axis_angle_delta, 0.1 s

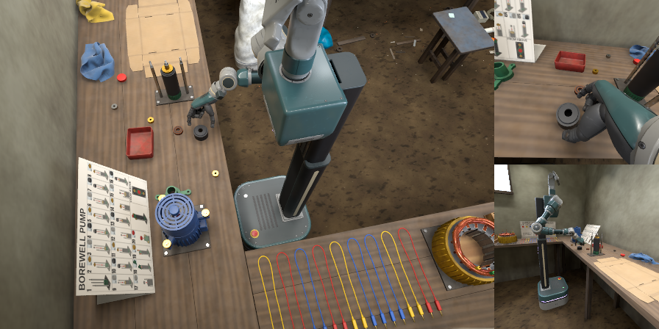R 300 -236 860, 15 48 -86, 95 -31 0, 53, tips 15 0 124, 15 93 126, 6 43 74, -10 40 66, -21 39 60. Base. Camera 309 526 2036, -12 -42 -90, -98 22 3

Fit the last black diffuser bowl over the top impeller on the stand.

position: 0.4 1.1 -1.5; rotation: -0.15 -0.87 -0.47 0.1; gripper: 5.3; thumb: 0.0 -0.1 0.0; index: 0.0 0.1 0.0; middle: 0.0 0.1 -0.1; ring: 0.0 0.0 0.0; little: 0.1 0.0 -0.1
base: 0.0 0.0 0.0
